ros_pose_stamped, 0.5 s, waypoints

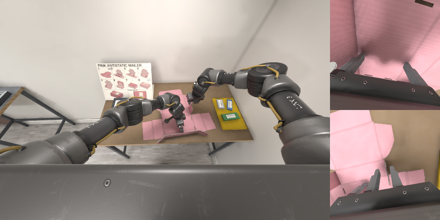R 618 -202 105, 20 3 -98, 16 -99 0, 28. L 481 -114 27, 3 -22 -97, 99 16 0, 109. Base. Head 0 57. Camera 120 0 778, 54 0 -84, 0 -100 0
right_pose: {position: {x: 0.6180, y: -0.2023, z: 0.1047}, orientation: {x: -0.992, y: -0.078, z: -0.103, w: 0.007}}
right_gripper: {position: 0.0278}
left_pose: {position: {x: 0.4812, y: -0.1140, z: 0.0265}, orientation: {x: 0.643, y: 0.758, z: -0.074, w: 0.085}}
left_gripper: {position: 0.1090}
base: {forward: 0.0000, left: 0.0000, turn_left: 0.000}
head: {pan: 0.001, tilt: 1.001}

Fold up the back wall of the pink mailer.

right_pose: {position: {x: 0.6228, y: -0.2013, z: 0.0670}, orientation: {x: -0.991, y: -0.084, z: -0.103, w: 0.006}}
right_gripper: {position: 0.0228}
left_pose: {position: {x: 0.4858, y: -0.1170, z: 0.0125}, orientation: {x: 0.639, y: 0.761, z: -0.073, w: 0.084}}
base: {forward: -0.0001, left: 0.0000, turn_left: 0.000}
